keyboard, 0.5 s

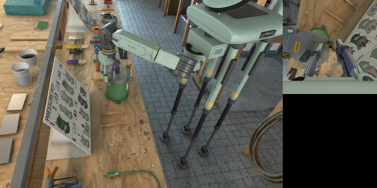R -101 690 872, 0 100 0, -78 0 -63, 37. Base. Camera 879, 7 67 73, 100 -10 0

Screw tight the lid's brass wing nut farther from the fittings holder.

> f1 e3 x28
